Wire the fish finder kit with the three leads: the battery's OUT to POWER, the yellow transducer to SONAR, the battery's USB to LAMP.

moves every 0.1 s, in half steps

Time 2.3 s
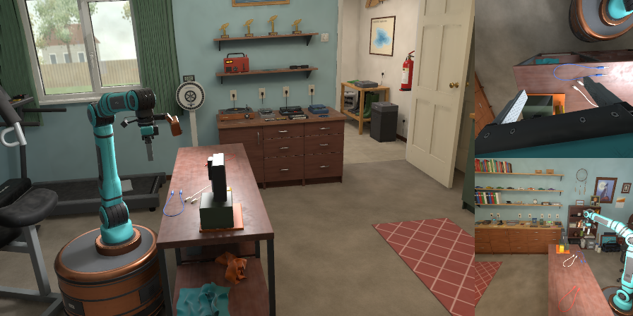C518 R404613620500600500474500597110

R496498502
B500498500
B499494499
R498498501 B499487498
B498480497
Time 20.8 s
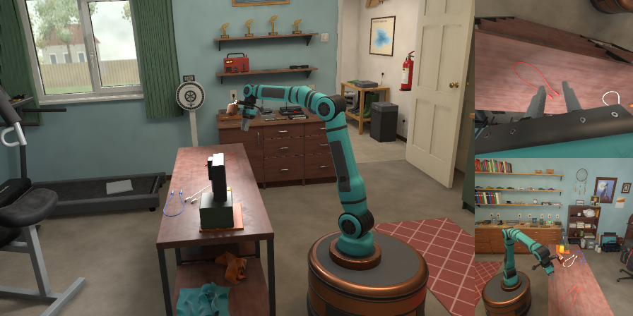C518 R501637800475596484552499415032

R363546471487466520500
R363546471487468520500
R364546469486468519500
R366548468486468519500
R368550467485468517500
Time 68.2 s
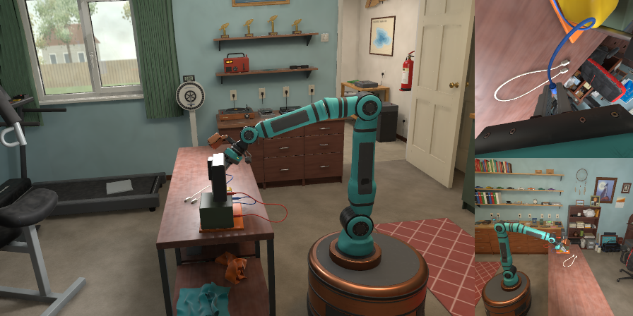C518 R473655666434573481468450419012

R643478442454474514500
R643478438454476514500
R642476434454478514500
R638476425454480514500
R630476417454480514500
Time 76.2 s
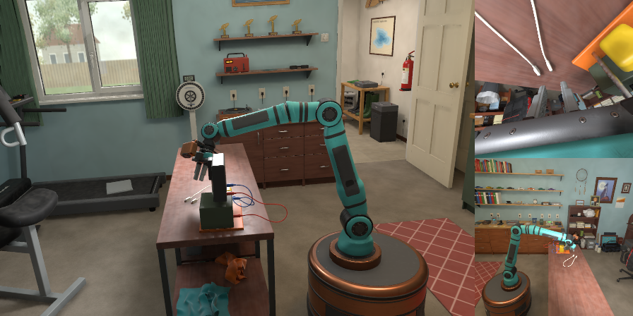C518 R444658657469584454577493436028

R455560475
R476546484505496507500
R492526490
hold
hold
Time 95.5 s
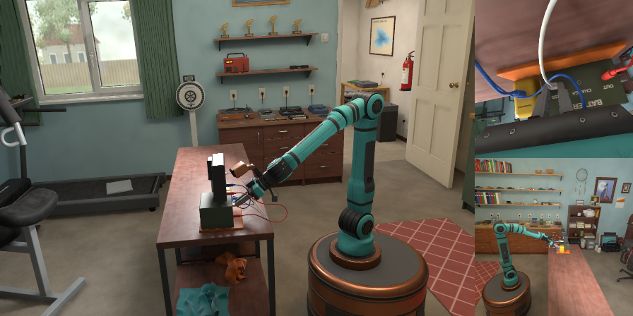C518 R489670614420559496504500400016

hold
hold
hold
R505494502
R519486503
R538476502
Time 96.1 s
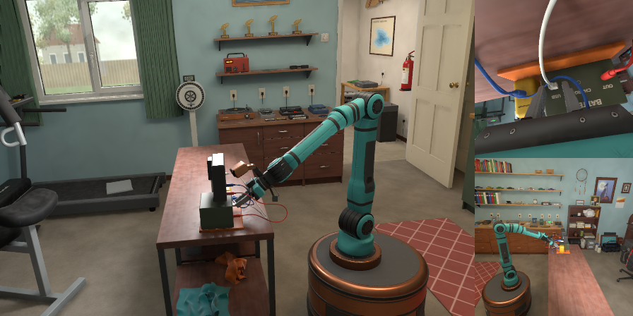C518 R490669614420559496505500400032

R557462503
R572452503
R584440505
R591430506
R595424505501500493500
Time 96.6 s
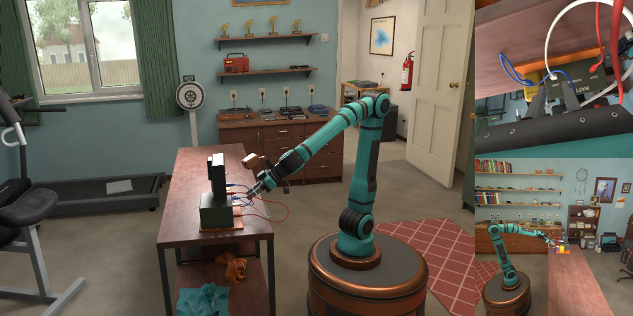C518 R503660614419559496505500400032

R595420507500500485500
R595420505501500476500
R597420504501500471540
R598418503501500470540
R598420503502500467540
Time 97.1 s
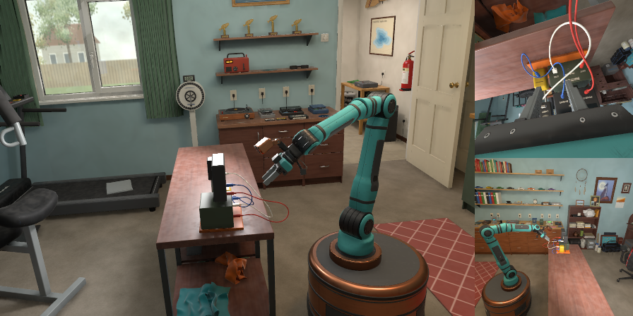C518 R522645615428570497504500400055

R595420505501500470525
R586426504501500471500
R572438503500500478500
R555452502
R535470501
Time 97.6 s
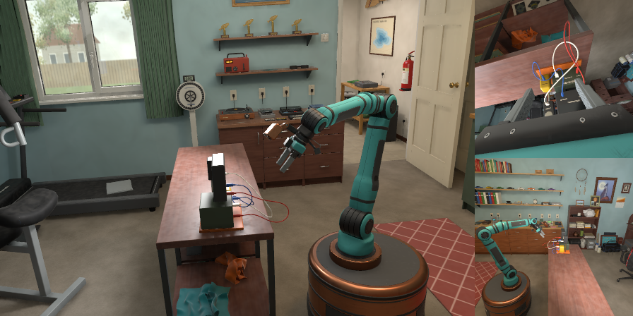C518 R538631616441581498504500400080

R518484501501500497500
hold
hold
R502498499
hold
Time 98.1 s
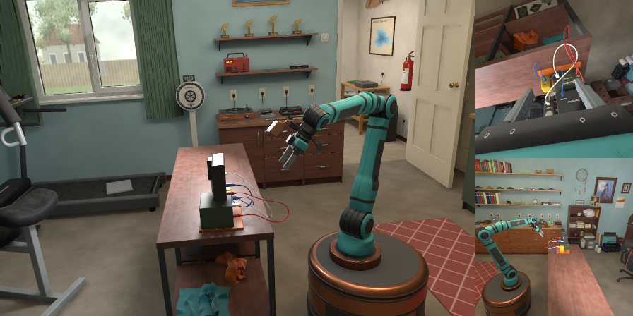C518 R540630616442581498504500400080

hold
hold
hold
hold
hold
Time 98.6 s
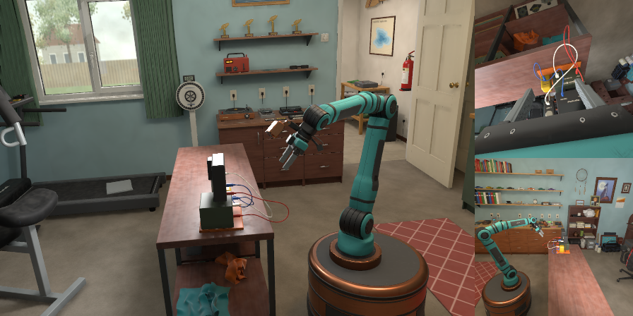C518 R540629616442581498504500400080

done
